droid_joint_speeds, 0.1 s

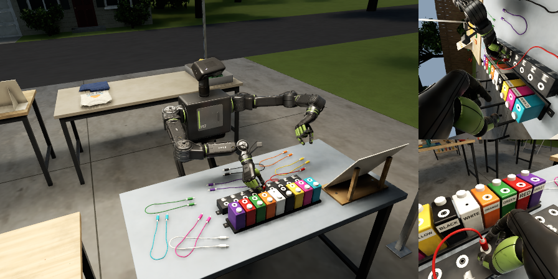R joints 81 9 -92 89 28 -83 144, 595 60 62, 45 46 -76, 71 -70 0, 10, tips 15 29 124, 15 65 125, 7 44 74, -10 40 66, -21 39 60. L joints 94 66 -75 82 127 -66 -104, 568 318 234, 70 -14 -70, 20 98 0, 13, tips 15 -27 124, 15 -66 125, 6 -44 74, -10 -40 66, -21 -39 60. Torso joints 358. Base. Camera 1494 -567 935, -81 32 -49, 39 92 -4

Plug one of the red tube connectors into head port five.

[0.00, 0.00, 0.00, 0.00, 0.00, 0.00, 0.00, 0.89, 0.000, 0.000, 0.000, 0.001, -0.010, 0.000, 0.000, 0.000, 0.000, 0.000, 0.000, 0.000, 0.000, 0.000, 0.000, 0.00, 0.00, 0.00, 0.00, 0.00, 0.00, 0.00, 0.87, 0.000, 0.000, 0.000, 0.000, 0.000, 0.000, 0.000, 0.000, 0.000, 0.000, 0.000, 0.000, 0.000, 0.000, 0.000, 0.000, 0.000, 0.000, 0.00]
